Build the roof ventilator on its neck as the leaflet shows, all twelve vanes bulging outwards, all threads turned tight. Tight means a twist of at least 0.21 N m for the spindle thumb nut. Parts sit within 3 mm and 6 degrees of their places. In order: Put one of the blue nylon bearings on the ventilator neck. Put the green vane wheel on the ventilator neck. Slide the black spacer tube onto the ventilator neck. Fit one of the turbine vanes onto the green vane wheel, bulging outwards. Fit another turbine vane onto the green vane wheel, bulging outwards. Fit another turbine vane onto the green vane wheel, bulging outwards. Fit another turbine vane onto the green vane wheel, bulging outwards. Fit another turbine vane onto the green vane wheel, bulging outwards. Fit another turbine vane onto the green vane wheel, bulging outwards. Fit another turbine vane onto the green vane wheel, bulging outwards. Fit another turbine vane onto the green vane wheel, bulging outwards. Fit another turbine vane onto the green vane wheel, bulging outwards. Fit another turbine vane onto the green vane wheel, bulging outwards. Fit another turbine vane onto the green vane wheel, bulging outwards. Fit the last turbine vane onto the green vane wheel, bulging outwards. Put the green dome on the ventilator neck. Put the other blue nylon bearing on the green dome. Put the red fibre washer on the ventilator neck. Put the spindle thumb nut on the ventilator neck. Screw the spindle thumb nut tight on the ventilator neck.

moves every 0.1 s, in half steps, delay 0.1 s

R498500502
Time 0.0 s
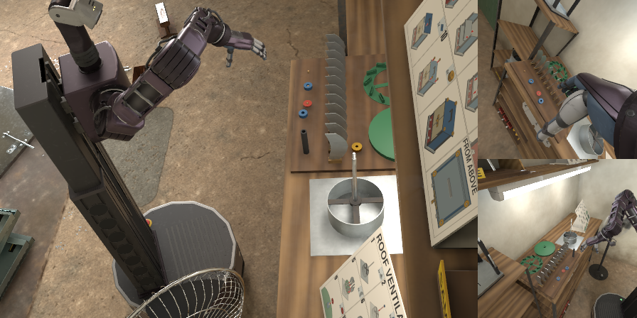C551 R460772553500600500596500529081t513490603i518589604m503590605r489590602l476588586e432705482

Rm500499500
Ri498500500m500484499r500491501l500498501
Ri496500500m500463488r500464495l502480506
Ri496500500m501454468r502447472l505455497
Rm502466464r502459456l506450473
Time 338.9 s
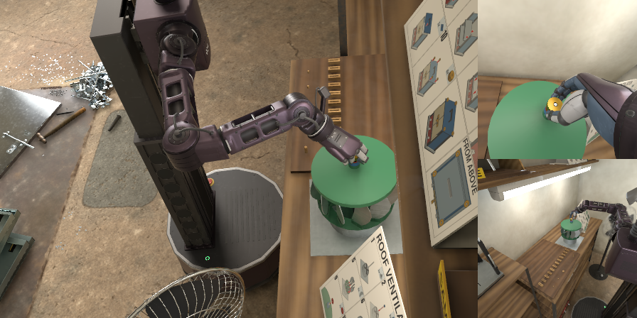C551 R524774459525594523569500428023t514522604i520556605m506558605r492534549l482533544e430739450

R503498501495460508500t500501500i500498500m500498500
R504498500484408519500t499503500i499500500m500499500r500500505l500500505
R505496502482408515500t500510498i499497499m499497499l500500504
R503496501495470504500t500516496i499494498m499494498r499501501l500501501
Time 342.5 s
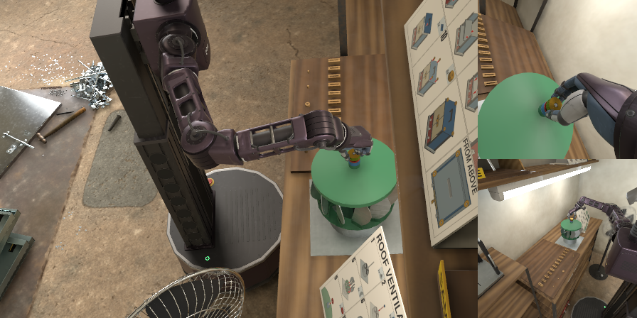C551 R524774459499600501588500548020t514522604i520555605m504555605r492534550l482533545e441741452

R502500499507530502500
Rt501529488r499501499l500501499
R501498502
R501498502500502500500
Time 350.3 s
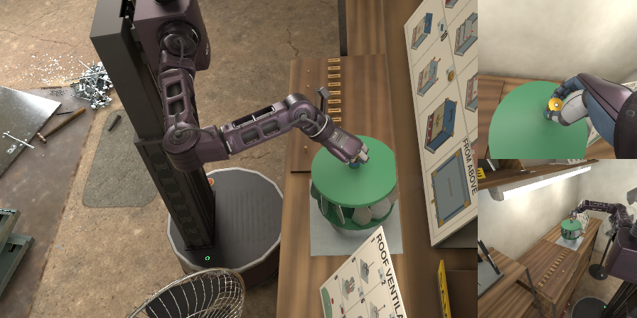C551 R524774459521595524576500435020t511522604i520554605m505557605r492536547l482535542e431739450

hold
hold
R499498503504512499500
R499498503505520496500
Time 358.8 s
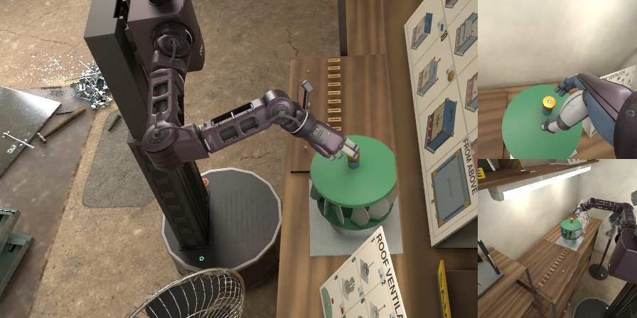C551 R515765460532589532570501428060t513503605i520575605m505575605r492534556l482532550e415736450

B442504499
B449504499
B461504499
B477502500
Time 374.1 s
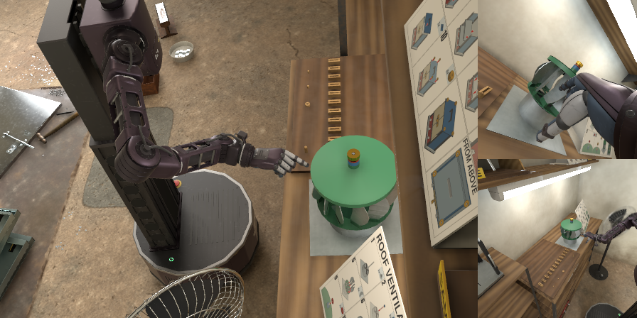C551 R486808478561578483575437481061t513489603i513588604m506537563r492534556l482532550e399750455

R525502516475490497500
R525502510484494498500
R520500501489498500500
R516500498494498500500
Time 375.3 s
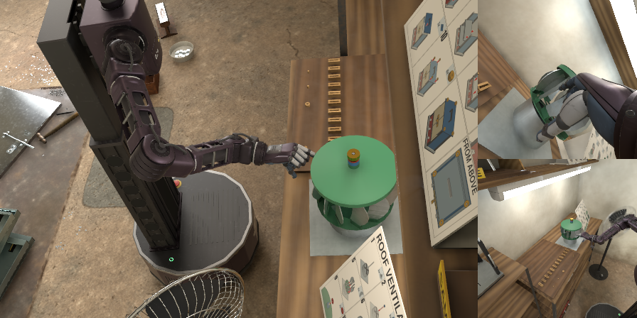C551 R495808480564572472575434501061t513489603i513588604m506537563r492534556l482532550e406753457

hold
hold
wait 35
R499498503
R497498503
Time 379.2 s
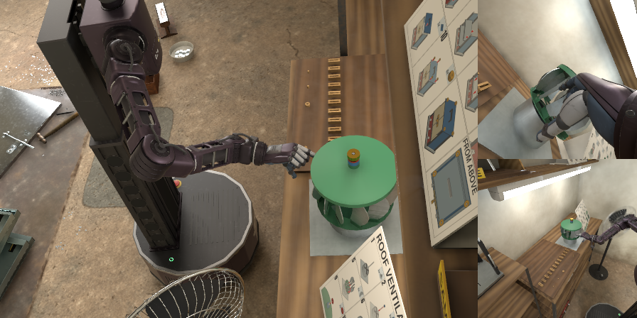C551 R495808480564572472575434501061t513489603i513588604m506537563r492534556l482532550e406753457

R495498504
R492500507
R488500509502500499500
R485498512
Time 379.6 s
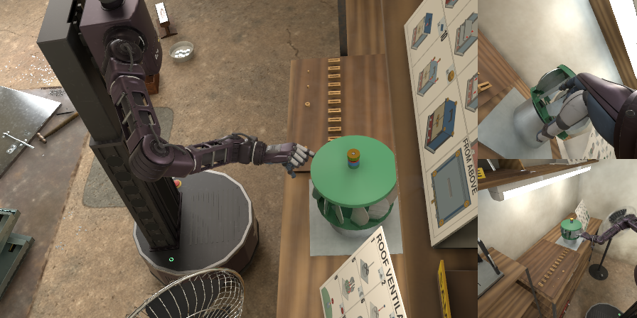C551 R494808480564572472575434501061t513489603i513588604m506537563r492534556l482532550e406753457

R487498516500502500500
R497500525492500501500
R510502532485500499500
R526502533478500500500
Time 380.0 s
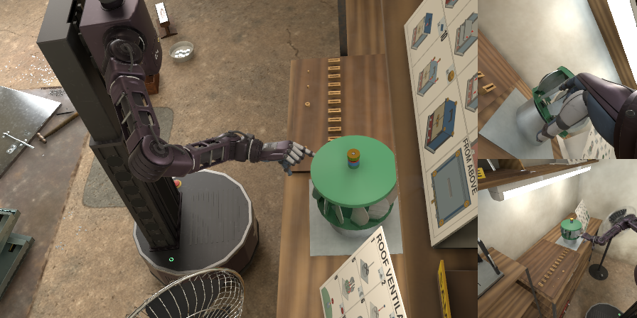C551 R492808483564571471575434501061t513489603i513588604m506537563r492534556l482532550e406753457

R532500528479502502500
R537498524482504503500e547508520
R537498524484508502500e550508523
R538498522484510504500e549512526
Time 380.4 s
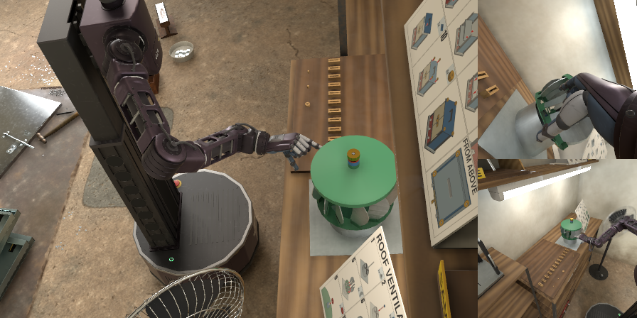C551 R497809488563568462575435509061t513489603i513588604m506537563r492534556l482532550e414757460

R538498522486510503500
R540496519487512505500
R541496516487512505500
R541498512487512505500
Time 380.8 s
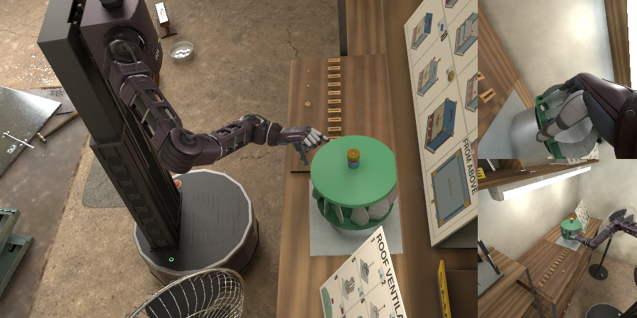C551 R505808491559565451577437509061t513489603i513588604m506537563r492534556l482532550e423759466

R538502504489510504500
R528502494
R513502484
R501500480
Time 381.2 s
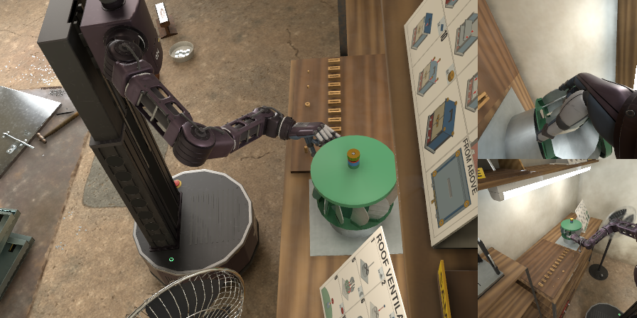C551 R512809491553563443580441509061t513489603i513588604m506537563r492534556l482532550e429761471

R493498483
R491498488
R491498493
R492500495502498499500
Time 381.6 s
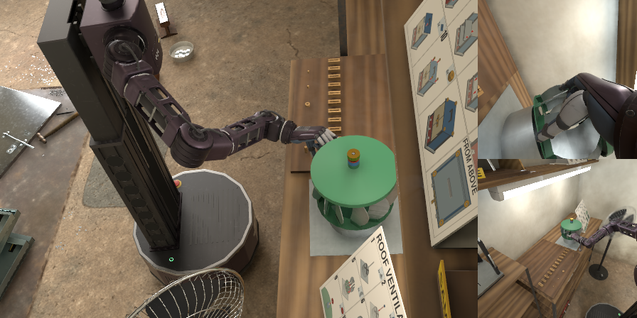C551 R512809488553563443580440509061t513489603i513588604m506537563r492534556l482532550e428761469

R492500495
R492500497504498499500
R493498498
R496498500
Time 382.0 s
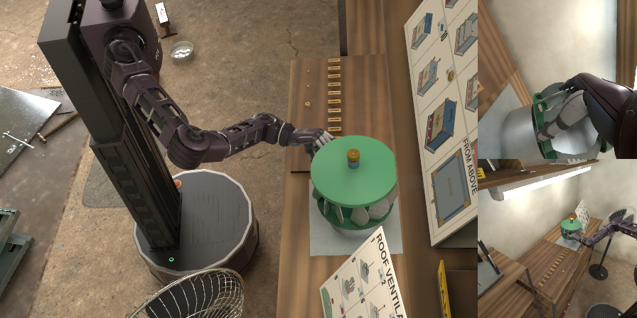C551 R511809487554563444580440509061t513489603i513588604m506537563r492534556l482532550e426760468

hold
hold
hold
hold
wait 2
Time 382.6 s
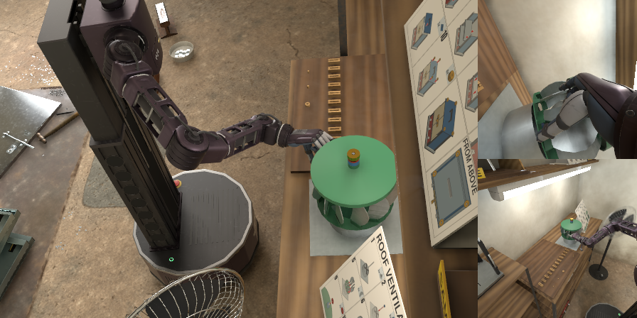C551 R510809486554564445579440508061t513489603i513588604m506537563r492534556l482532550e425760468

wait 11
R496498501500498500500
R496500500
R491500499502496499500
R489500498503496497500
R484498498505494496500
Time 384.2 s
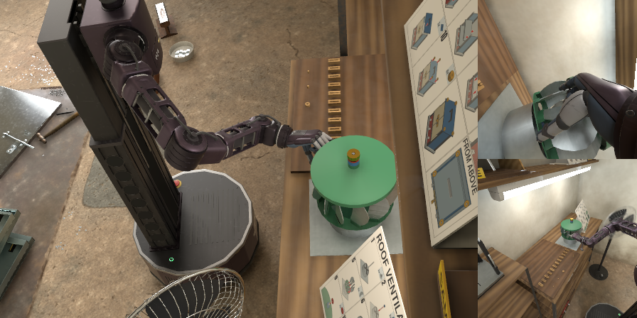C551 R509809486555564446579439509061t513489603i513588604m506537563r492534556l482532550e424760467

R481500496507494497500e482488486
R478500493507492497500
R475500490509492496500
R470500488511492496500i500502499
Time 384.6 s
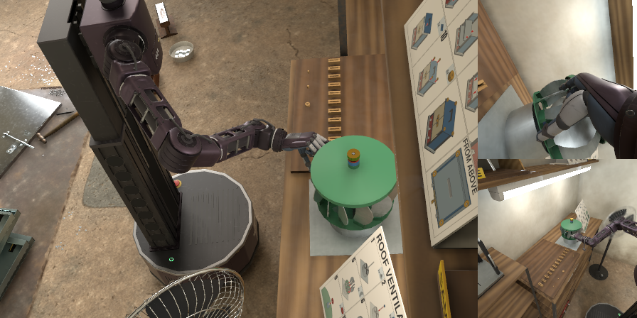C551 R506809485559565452577437510061t513489603i513588604m506537563r492534556l482532550e421758465

R467500487514490497500
R468500484516492496500i499502499
R470500484516492498500i499503499
R472500483518496497500
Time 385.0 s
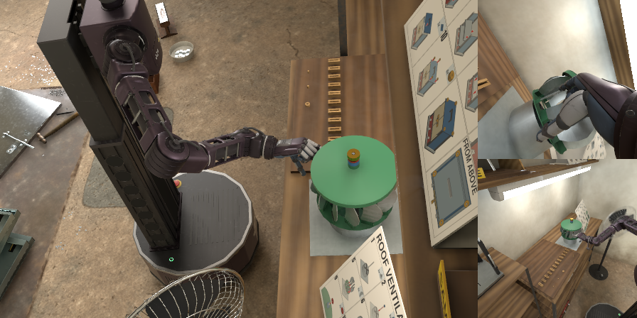C551 R501809482563567462575434508061t513489603i513587604m506537563r492534556l482532550e414756461

R471498481521498498500
R473496480523502499500
R473496480524504501500
R476496482527506502500
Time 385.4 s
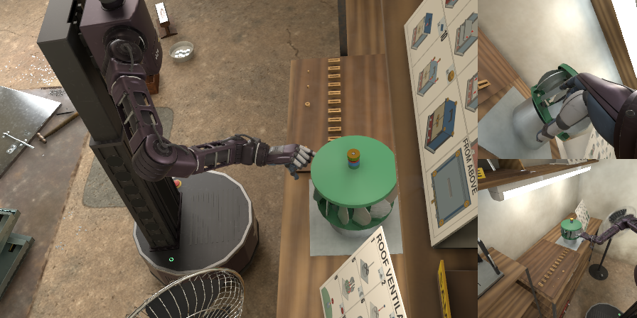C551 R495809479564572472575433500062t513489603i513590603m506537563r492534556l482532550e407754457

R478496483529510502500
R483496483531514503500i500499500
R485496482534516504500
R486494482537518503500
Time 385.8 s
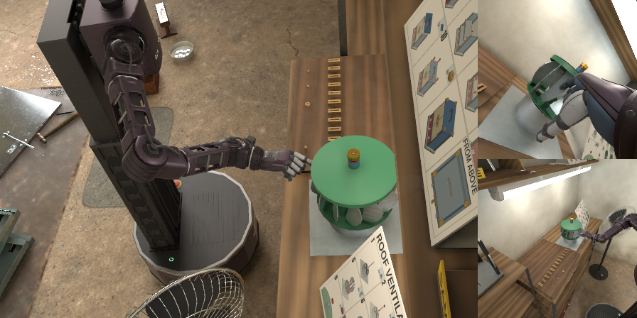C551 R491809475561577482575437482062t513489603i513590603m506537563r492534556l482532550e403751456

R488492481537518503500
R491492482537520503500
R495490481537520503500
R496492480539520500500
